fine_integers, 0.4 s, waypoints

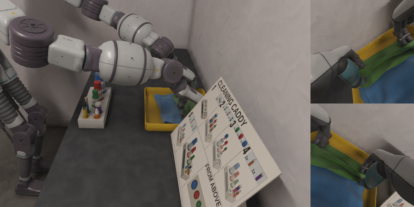R 922 -366 28, -4 1 -100, 100 -2 -4, 21, tips 22 38 153, 30 78 154, 6 80 154. L 925 -168 27, 1 0 -100, -100 1 -1, 33, tips 22 -33 152, 29 -87 155, 6 -86 154. Base. Camera 716 -1167 611, 6 84 -54, 100 -4 6
92207,-36572,2814,-22152,-21797,368,2082,2155,3778,15303,2954,7787,15360,571,8012,15404,92505,-16831,2744,-22079,22241,-165,3304,2156,-3280,15246,2947,-8690,15500,556,-8560,15420,0,0,0

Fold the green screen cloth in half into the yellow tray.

91531,-36651,2457,-22215,-21861,296,4952,2163,2195,15265,3002,9358,15479,570,9070,15410,91867,-16848,2468,-22079,22249,-135,5079,2107,-2240,15233,2949,-9145,15438,549,-9151,15427,-10,4,0
